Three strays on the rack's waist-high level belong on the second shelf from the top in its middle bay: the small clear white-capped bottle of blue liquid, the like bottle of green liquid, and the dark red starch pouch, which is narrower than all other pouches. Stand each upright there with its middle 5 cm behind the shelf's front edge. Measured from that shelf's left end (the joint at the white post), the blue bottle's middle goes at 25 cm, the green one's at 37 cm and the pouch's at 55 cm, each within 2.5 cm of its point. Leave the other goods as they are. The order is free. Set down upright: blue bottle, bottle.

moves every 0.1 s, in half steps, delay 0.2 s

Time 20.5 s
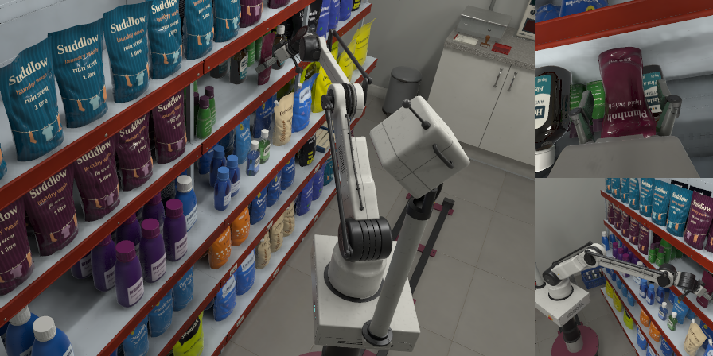C539 R517766774437569535452500412109e578719627

R619496431
R615512422500498500500
R603534418500498502500
R574562413501498504500
R543588416501500504500
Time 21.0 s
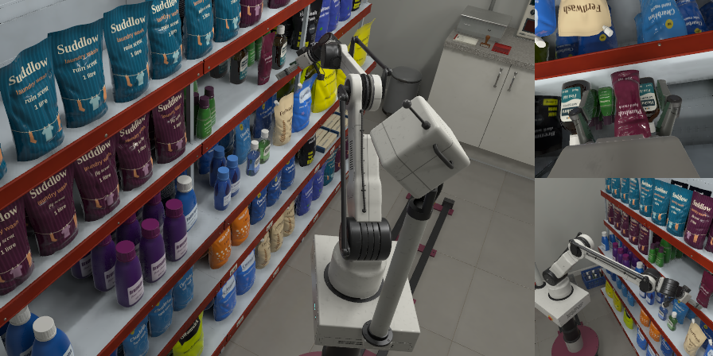C539 R540766761437569535452500412109e587703615

R512608421503500507500
R493620426
R481624434503498507500
R472624440
R464622451501498504500
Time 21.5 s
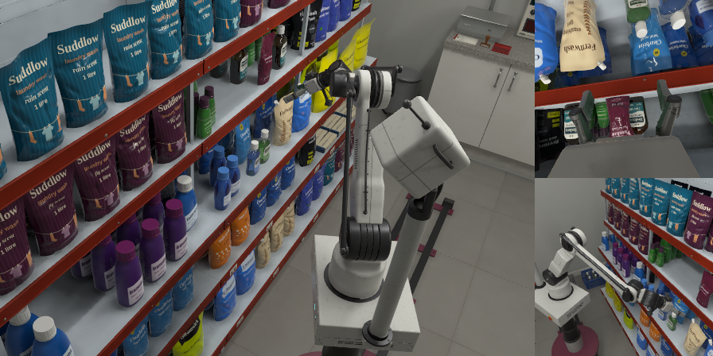C539 R546785745434565537452500412109e591696606

R458620462
R452614473500500502500
R448608485
R451592491
R458574497
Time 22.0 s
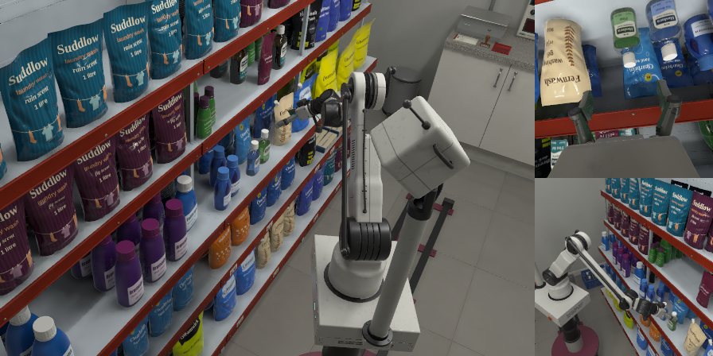C539 R539810736431562538452500412109e589700612

R474548500
R486524500
hold
hold
hold
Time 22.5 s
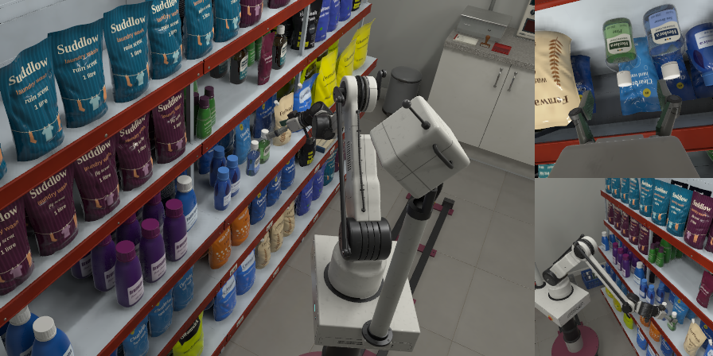C539 R532822736431562537452500412109e585707618

R486512508500500500461
R473524514
R460534519
R455538523
R458536521
R462534520
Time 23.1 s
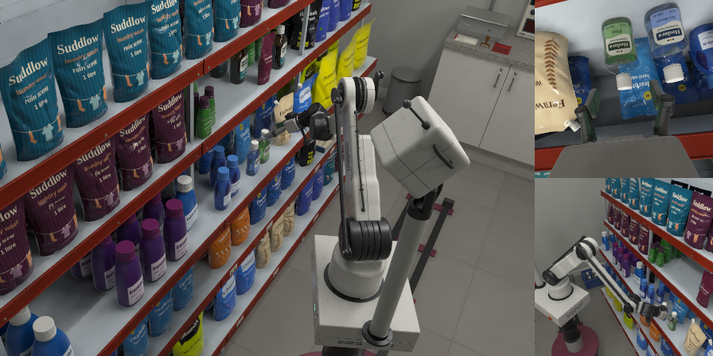C539 R529824737431562537452500412090e583710620

R473524514
hold
hold
hold
hold
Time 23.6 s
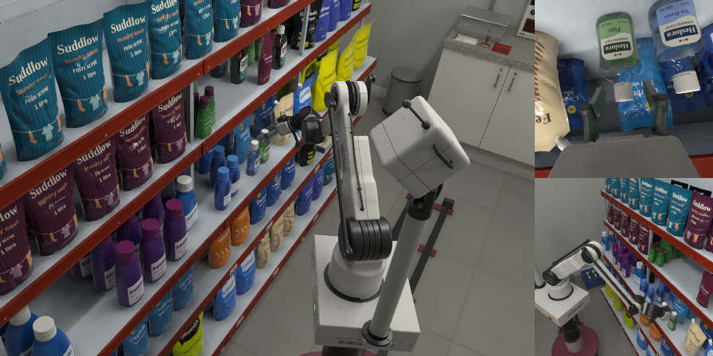C539 R522831741431562537452500412070e579715625

R500500500500500500460
R500500500500500500460
R500500500500500500460
R500500500500500500460
R500500500500500500470
hold
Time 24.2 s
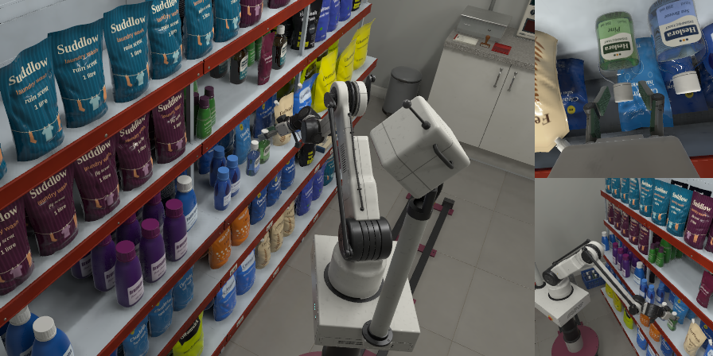C539 R521831741431562537452500412048e579715625

hold
hold
R500488500
R502466498
R511434494
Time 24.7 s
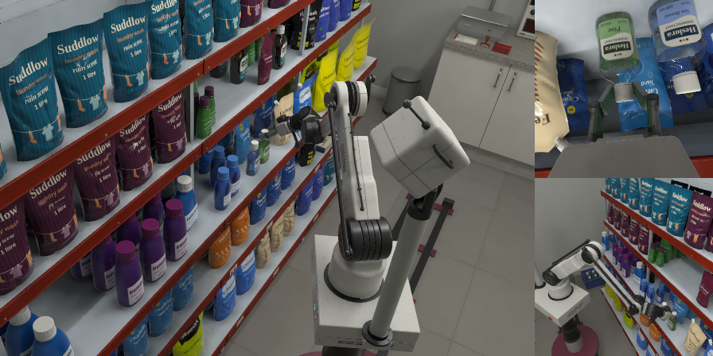C539 R521831741431562537452500412033e579715625

R525402486
R534378481
R534364481
R527358484
R518356491
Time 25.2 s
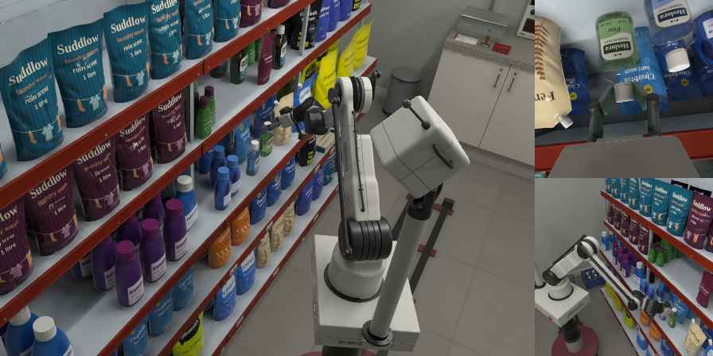C539 R524817739432563537452500412033e582707618

R509354495
R501354496
R493354491
R487356482
R479358470
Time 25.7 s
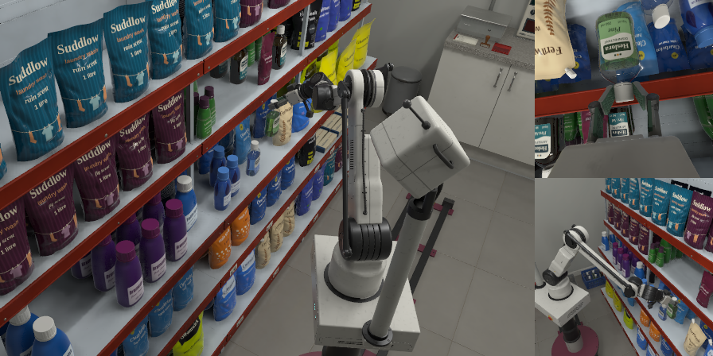C539 R528788737432563537452500412033e585694603

R470362460
R464368451
R461376445
R463392447
R469414456
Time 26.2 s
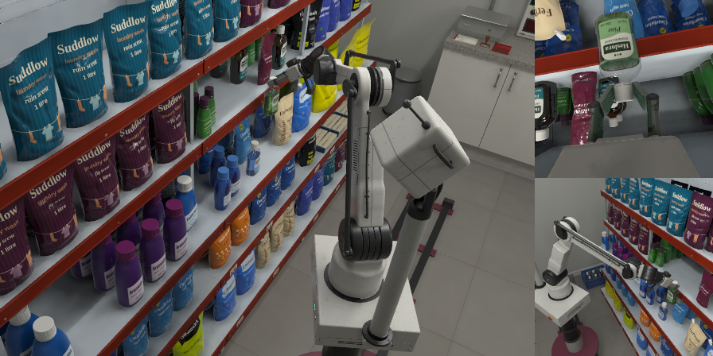C539 R524760731432563537452500412033e585684588

R479442470
R489468484
hold
hold
R500498500
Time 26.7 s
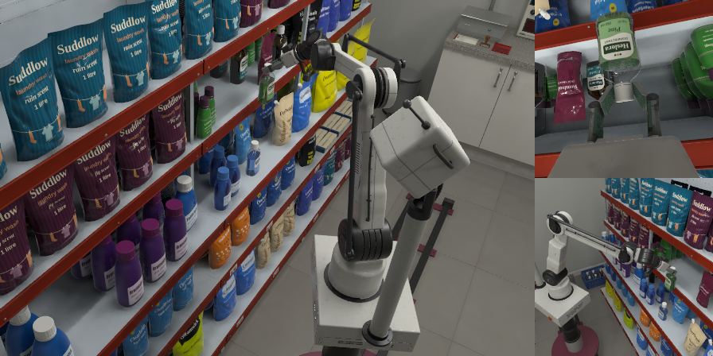C539 R518743723432563537452500412033e585679577

hold
R498498502
R482500511
R462504520
R440508532
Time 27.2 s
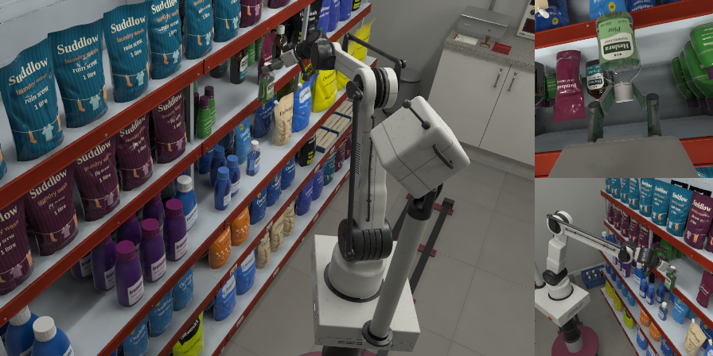C539 R518743723431562537452500412033e585679577

R424510542
R417512545
R419514545
R428518538
R444520529
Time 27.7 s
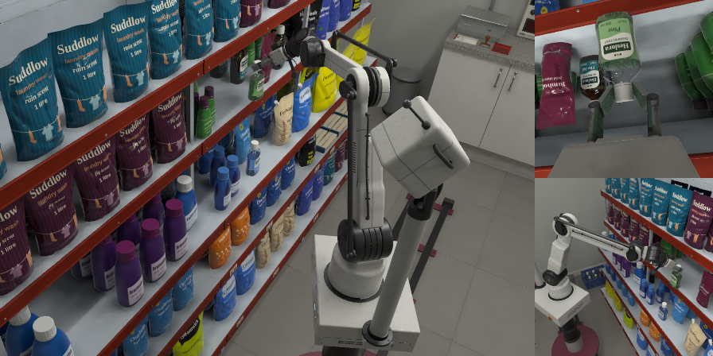C539 R508744728431563537452500412033e581683585

R462522520
R480524511
R491518505
hold
hold
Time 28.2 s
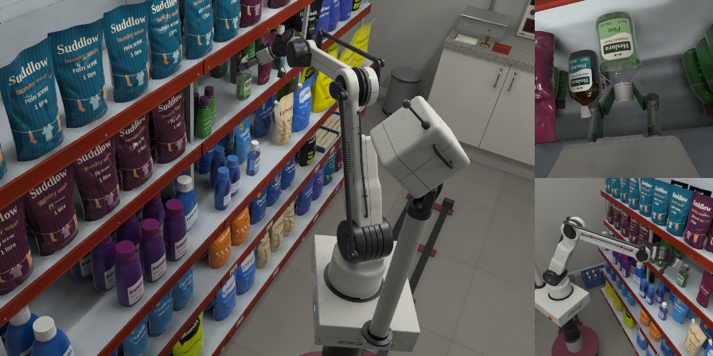C539 R495749735431562537452500412033e576688592

hold
R500498500
hold
hold
hold
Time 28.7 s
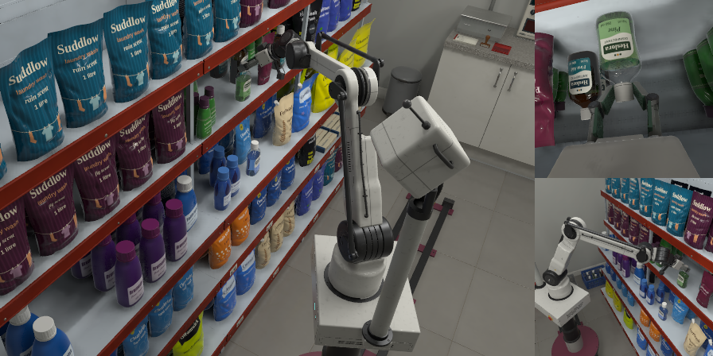C539 R495750736431562538452500412033e576688593

R502500498500500500537
hold
hold
hold
hold
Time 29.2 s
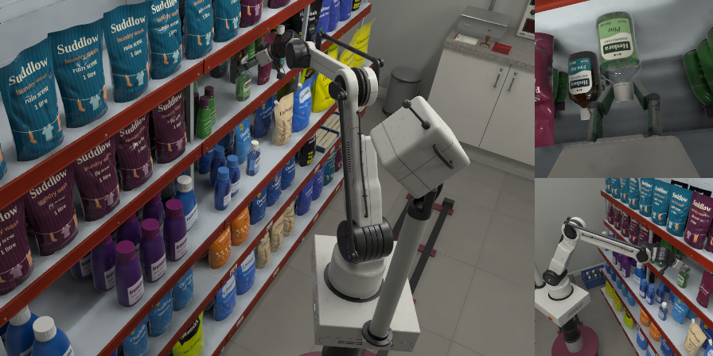C539 R495750736431562537452500412043e576688593

hold
R505500497
R522500488
R547498474
R576496458
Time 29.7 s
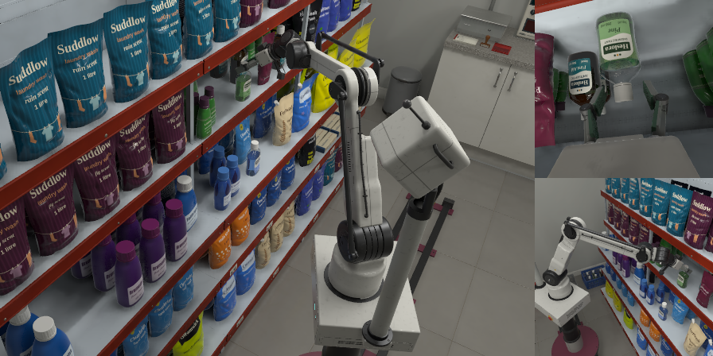C539 R495750735431562537452500412070e576688593

R599494446
R612496438
R615506435
R609528434
R594558439
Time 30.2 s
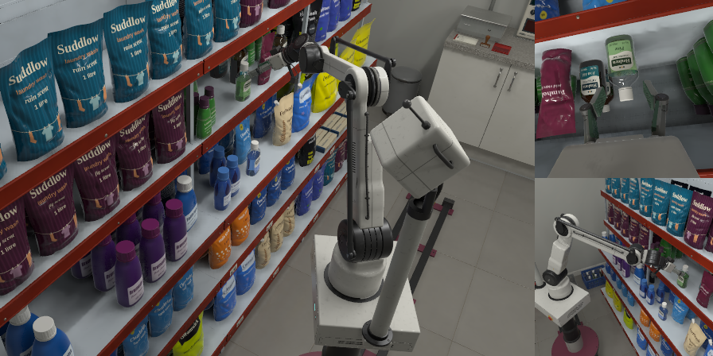C539 R510749727431562538452500412070e582682583

R572590449
R545614461
R525630472
R512634476
R508636479
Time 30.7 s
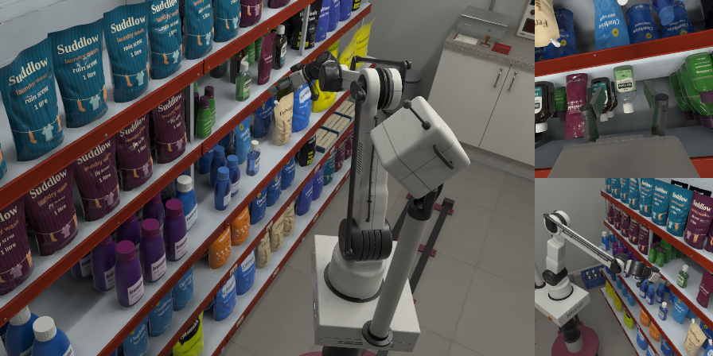C539 R527759716431562538452500412070e588678575

R503636480
R498636486
R492632490
R483628495
R474622500
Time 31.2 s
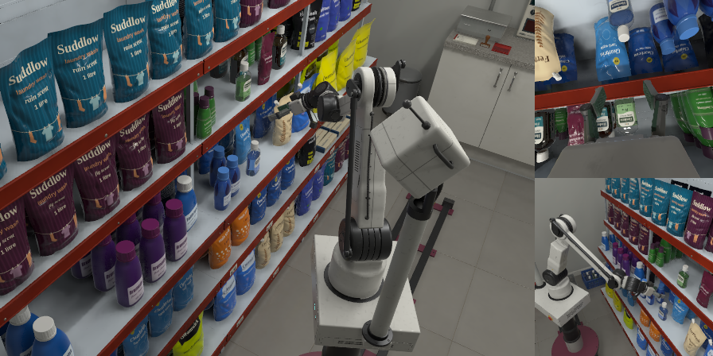C539 R529789712431562538452500412070e587683586

R466616506
R464604510498498498500
R466584510
R474560508
R485534504498500498500
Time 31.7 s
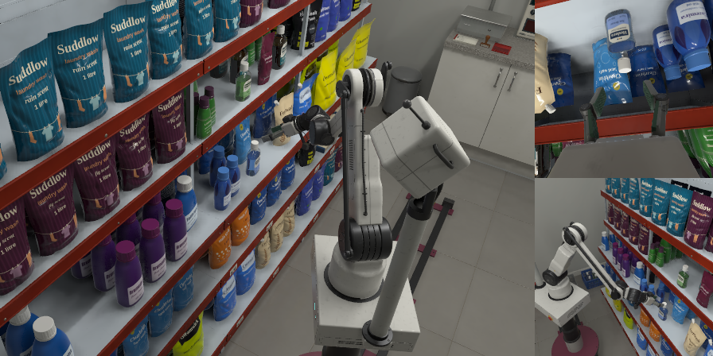C539 R524814712431562538452500412070e582693602

hold
hold
hold
R486512508
R473522514
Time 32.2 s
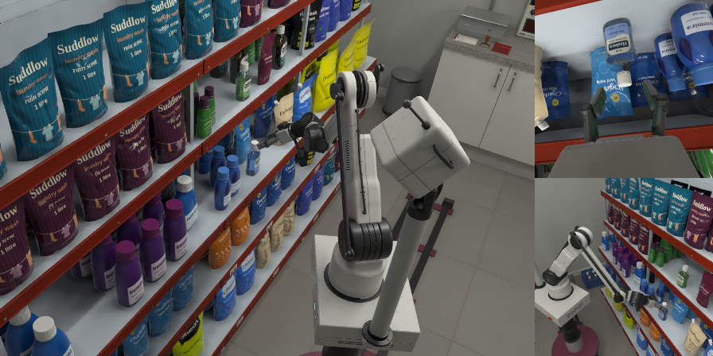C539 R521822713432563537452500412070e580698608

R460534519
R455538523
R458538521
R462534520
R476524512
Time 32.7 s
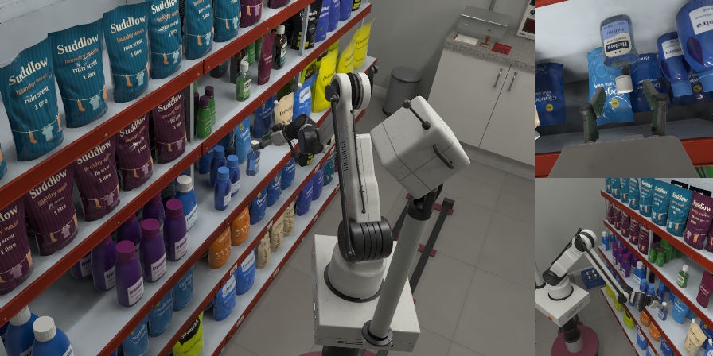C539 R515827716432563537452500412070e577702611

R487512506
hold
hold
hold
hold
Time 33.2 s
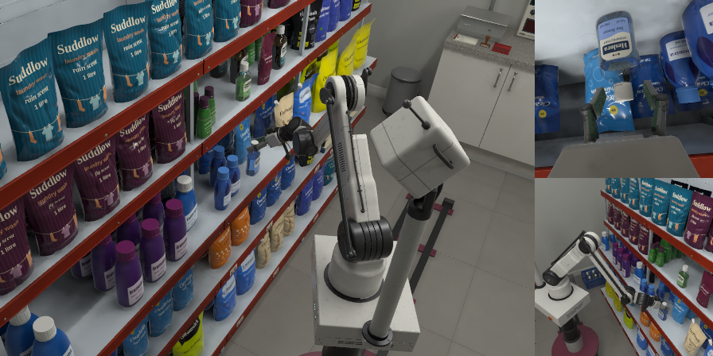C539 R511831718432563537452500412070e574706615

R500500500500500500460
R500500500500500500460
R500500500500500500460
R500500500500500500461
hold
hold
